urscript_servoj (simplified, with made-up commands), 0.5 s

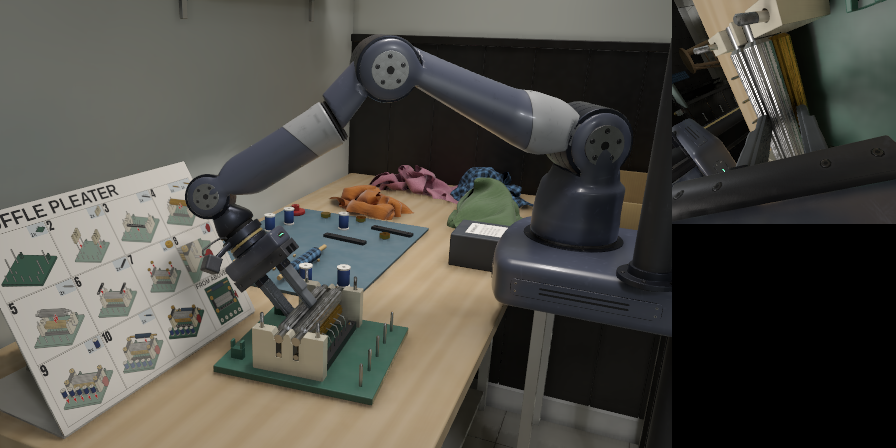R joints -32 77 45 17 97 -68, 435 313 78, -67 -7 -74, 73 7 -67, 32. Torso joints 578. Base. Camera 5 1119 510, 40 -87 -31, -91 -42 2
servoj([-0.5602, 1.3413, 0.7809, 0.3011, 1.7002, -1.1816])
rq_move(181)
set_torso([0.578])
set_base([0.000, 0.000, 0.0000])

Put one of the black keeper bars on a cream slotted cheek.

servoj([-0.5182, 1.2122, 0.8176, 0.2900, 1.7813, -1.1678])
rq_move(174)
set_base([0.000, 0.000, 0.0001])
